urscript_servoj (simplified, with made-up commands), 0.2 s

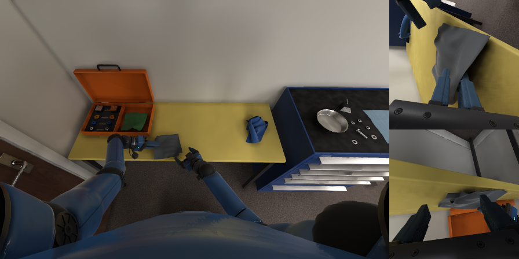R joints -32 -6 84 15 -24 -18, 472 61 39, 62 52 -58, -64 77 0, 90. L joints 25 25 40 54 -86 -27, 536 226 31, 18 -81 -56, -12 55 -83, 19. Torso joints 774. Base. Head 0 57. Camera 100 0 887, 54 0 -84, 0 -100 0
right: servoj([-0.5661, -0.1115, 1.4651, 0.2606, -0.4194, -0.3139])
right: rq_move(11)
left: servoj([0.4301, 0.4322, 0.7027, 0.9477, -1.4924, -0.4794])
left: rq_move(203)
set_torso([0.774])
set_base([0.000, 0.000, 0.0000])
set_head([-0.0003, 1.0014])

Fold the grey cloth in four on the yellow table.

right: rq_move(10)
left: servoj([0.4544, 0.4199, 0.7538, 0.9372, -1.5342, -0.4602])
set_base([0.000, 0.000, -0.0001])
